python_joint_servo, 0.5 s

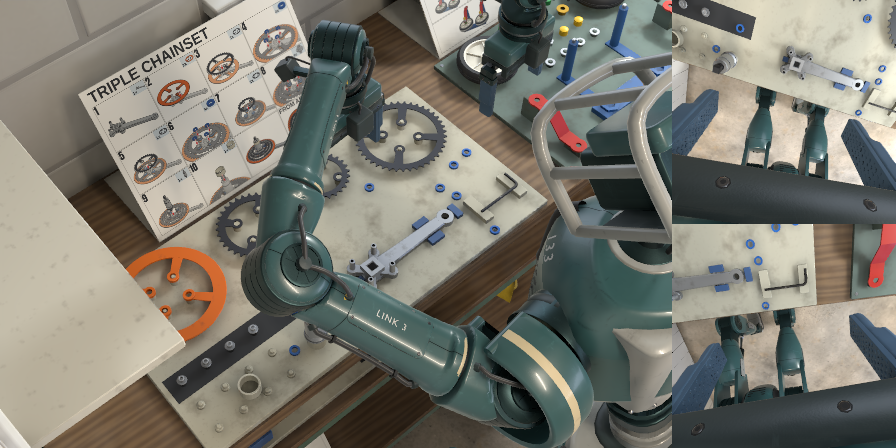R joints 127 48 -99 112 -60 98 -115, 372 -187 296, 0 0 -100, 0 -100 0, 110. L joints 126 29 -98 89 -58 100 -119, 437 116 340, 0 0 -100, 0 -100 0, 110. Torso joints 364. Base. Camera -178 693 1347, 43 -39 -81, -71 -70 -4
right.servo_j([2.214, 0.838, -1.720, 1.958, -1.049, 1.717, -2.016])
right.gripper.move(0.110)
left.servo_j([2.205, 0.508, -1.712, 1.550, -1.021, 1.753, -2.086])
left.gripper.move(0.110)
torso.move(0.364)
base.move(0.000, 0.000, 0.000)

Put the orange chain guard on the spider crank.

right.servo_j([2.182, 0.827, -1.755, 1.952, -1.090, 1.672, -1.897])
right.gripper.move(0.070)
left.servo_j([2.189, 0.524, -1.748, 1.553, -1.041, 1.722, -1.960])
left.gripper.move(0.072)
